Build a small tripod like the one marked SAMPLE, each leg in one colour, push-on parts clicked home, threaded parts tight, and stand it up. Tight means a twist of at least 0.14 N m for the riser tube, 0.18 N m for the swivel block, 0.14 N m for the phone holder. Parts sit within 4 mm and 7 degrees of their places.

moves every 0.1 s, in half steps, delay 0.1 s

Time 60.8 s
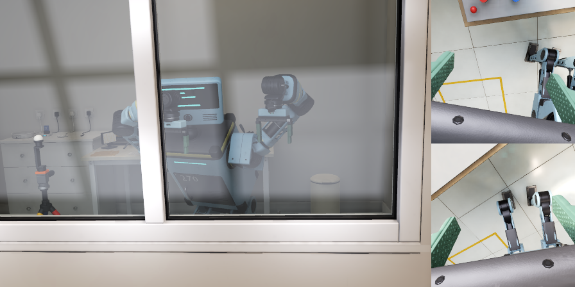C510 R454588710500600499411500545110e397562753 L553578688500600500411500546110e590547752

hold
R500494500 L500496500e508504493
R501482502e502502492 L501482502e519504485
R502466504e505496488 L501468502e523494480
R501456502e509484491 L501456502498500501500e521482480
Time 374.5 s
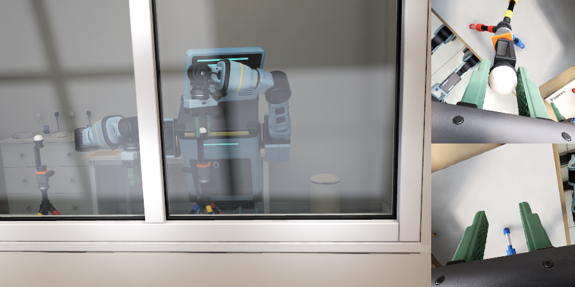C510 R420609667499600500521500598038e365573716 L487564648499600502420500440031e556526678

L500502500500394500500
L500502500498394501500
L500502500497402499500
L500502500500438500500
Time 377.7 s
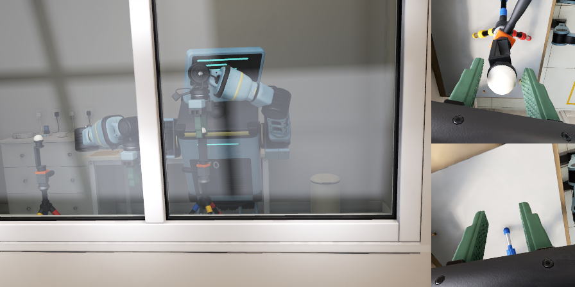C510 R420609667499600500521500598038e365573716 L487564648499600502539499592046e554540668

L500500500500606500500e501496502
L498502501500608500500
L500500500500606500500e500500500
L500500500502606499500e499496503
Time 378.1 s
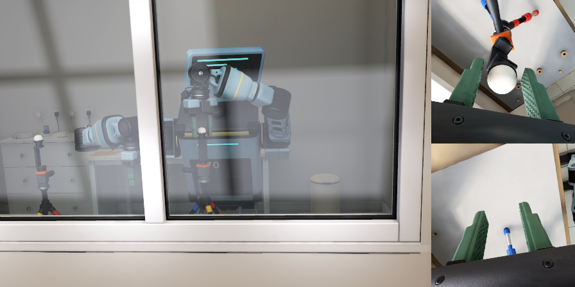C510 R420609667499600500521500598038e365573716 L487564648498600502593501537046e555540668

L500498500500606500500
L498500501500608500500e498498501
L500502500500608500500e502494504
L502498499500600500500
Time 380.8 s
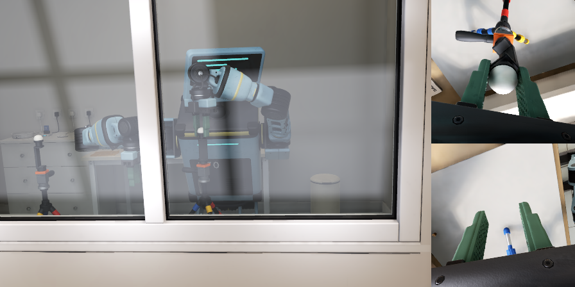C510 R420609667499600500521500598038e365573716 L487564648499600502579502439031e554540668

L500500500500398500500
L500500500499394498500e505480513
L500500500499394498500
L502502499500394500500e504482511
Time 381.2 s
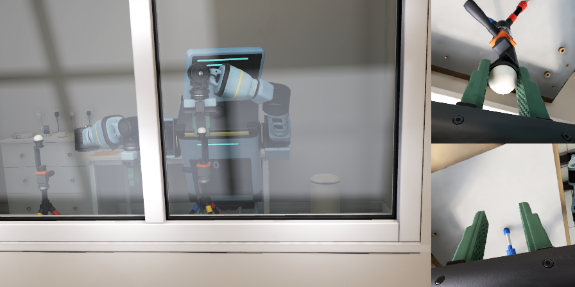C510 R420609667499600500521500598038e365573716 L487564648499600502600501510031e555536670

L502502499498396501500
L503502501499396498500e503480514
L500502500499394498500
L502502499500394500500e503480514
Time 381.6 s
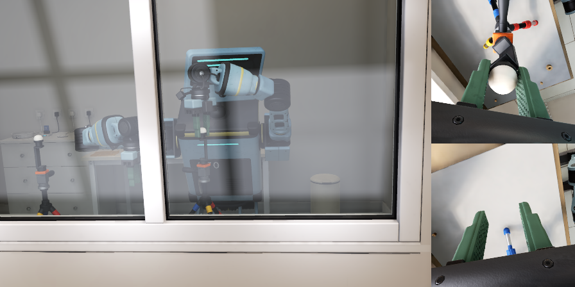C510 R420609667499600500521500598038e365573716 L487564648499600502564499577031e556532672

L502502499500396500500
L502502499500394500500e498478517
L500502500500394500500
L500502500500394500500
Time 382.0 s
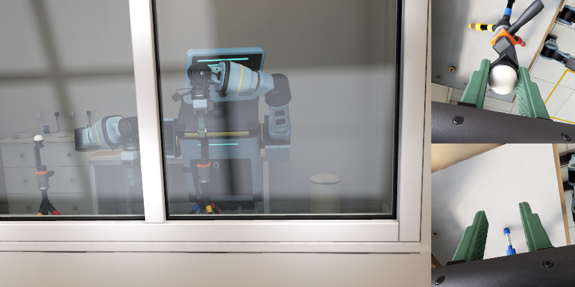C510 R420609667499600500521500598038e365573716 L487564648498600502491498600031e556528676

L500502500500396500500
L500502500499396498500e498500501
L500502500499394498500
L501502497500394500500e501502497
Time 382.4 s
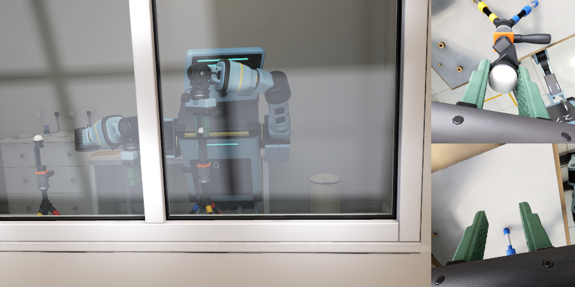C510 R420609667499600500521500598038e365573716 L487564648499600502424498565031e556526677

L502502499498394501500
L502502499497396499500e501502497
L500502500499396498500
L499502498500394500500e498504496
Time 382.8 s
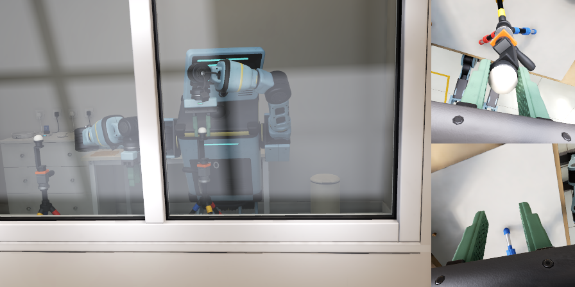C510 R420609667499600500521500598038e365573716 L487564648498600502400499493031e556526677

L500502500500394500500
L502502499499396498500e500500500
L500502500499394498500
L500502500500394500500e500500500
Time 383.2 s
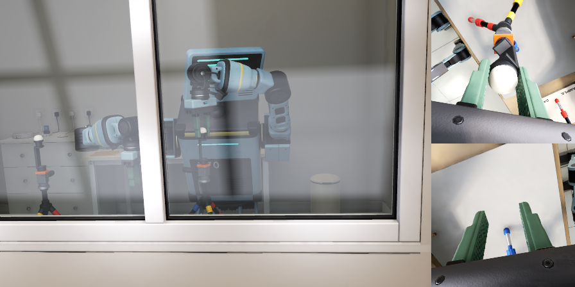C510 R420609667499600500521500598038e365573716 L487564648499600502434501425031e556526678

L500502500500394500500
L502502499499402498500
L500502500499438498500
hold
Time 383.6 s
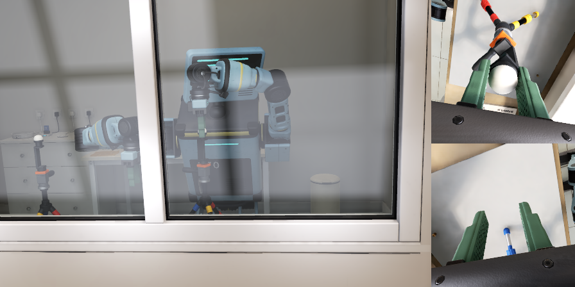C510 R420609667499600500521500598038e365573716 L487564648499600502500502400031e555524679

hold
hold
L500498500
L500494500
L500494500498500501500
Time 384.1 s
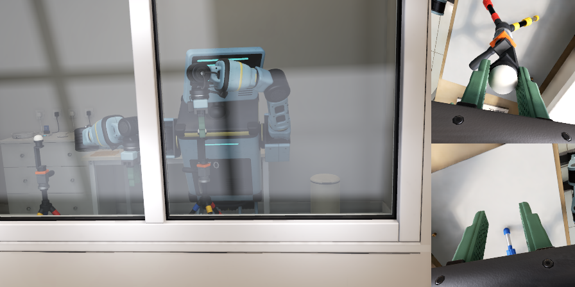C510 R420609667499600500521500598038e365573716 L487564648499600503504503400031e555524679

hold
hold
hold
L502502499
L502506499
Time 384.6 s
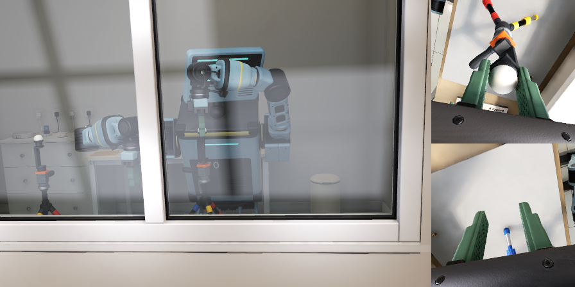C510 R420609667499600500521500598038e365573716 L487563648499600502505502400031e555524680

L500506500
L500502500500500500513
hold
L500502500
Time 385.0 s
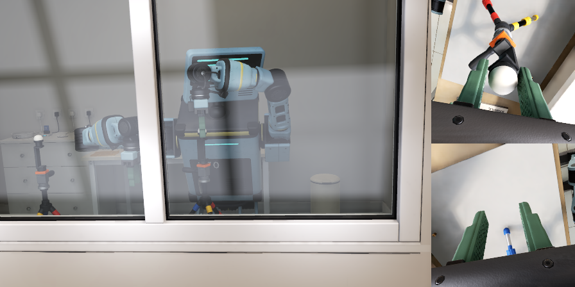C510 R420609667499600500521500598038e365573716 L487564648499600502505502400042e556524679

hold
L500500500500506500500
L500500500500536500500
L500500500502566499500
